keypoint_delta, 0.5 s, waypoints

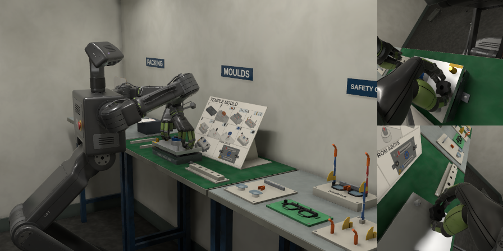R -11 520 2048, -1 100 -1, 52 0 -85, 34, tips 15 22 124, 23 71 125, 5 69 125, -10 43 56, -22 41 51. L -114 513 2220, -1 100 0, 16 0 99, 33, tips 12 -22 124, 25 -70 126, 6 -70 126, -10 -43 56, -22 -42 51. Base. Camera 600, 0 20 98, 100 1 0

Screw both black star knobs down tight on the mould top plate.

R500500500495501512509500490t500494500i500507500m501509500r500497506l500498506 L500500500502501514497501487t503506500i499492500m500492500r500503507l500502505 B500500500
